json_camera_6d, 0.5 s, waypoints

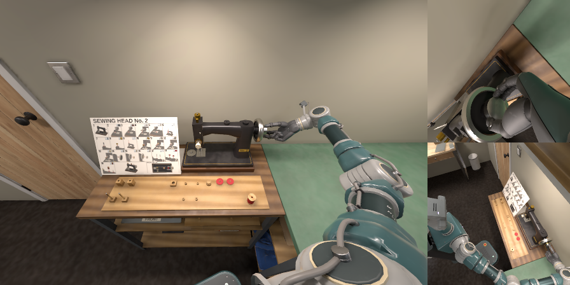R 254 -62 696, -100 0 0, 0 55 84, 38, tips 16 19 124, 24 71 125, 6 73 125, -10 42 57, -22 41 51. Base. Head -21 44. Camera 652, 0 -72 -69
{"arm": {"position": [0.254, -0.062, 0.696], "rotation": [-0.002, -0.838, 0.545, -0.002, 0.545, 0.838], "gripper": 0.038, "thumb": [0.016, 0.019, 0.124], "index": [0.024, 0.071, 0.125], "middle": [0.006, 0.073, 0.125], "ring": [-0.010, 0.042, 0.057], "little": [-0.022, 0.041, 0.051]}, "base": [0.000, 0.000, 0.000], "head": [-0.360, 0.762]}

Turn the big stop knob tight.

{"arm": {"position": [0.253, -0.062, 0.696], "rotation": [-0.003, -0.855, 0.519, -0.004, 0.519, 0.855], "gripper": 0.044, "thumb": [0.016, 0.017, 0.125], "index": [0.024, 0.075, 0.125], "middle": [0.007, 0.077, 0.125], "ring": [-0.009, 0.041, 0.058], "little": [-0.021, 0.040, 0.052]}, "base": [0.000, 0.000, 0.000], "head": [-0.360, 0.762]}
